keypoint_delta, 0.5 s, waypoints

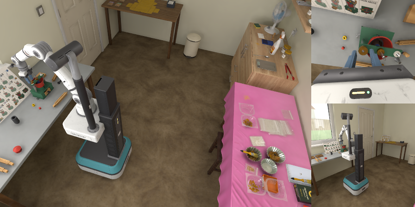R -978 1231 1221, 1 100 -1, 3 1 100, 37. Base. Camera 1441, 6 77 64, 100 -7 0

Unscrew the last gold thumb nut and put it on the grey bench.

R500519501500500499500500499 B500500500
